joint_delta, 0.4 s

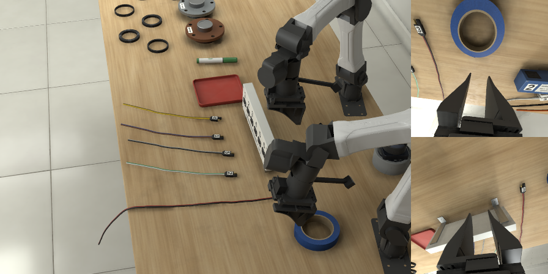R joints 45 13 87 75 90 43, 264 -51 131, 6 6 -100, -4 100 6, 35. L joints 6 -13 120 57 92 12, 293 274 98, 26 1 -97, -11 99 -2, 35. Camera 517 1321 1325, 0 -74 -68, -100 1 -1

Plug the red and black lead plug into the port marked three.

R593618366527506570500 L389539446521462365499
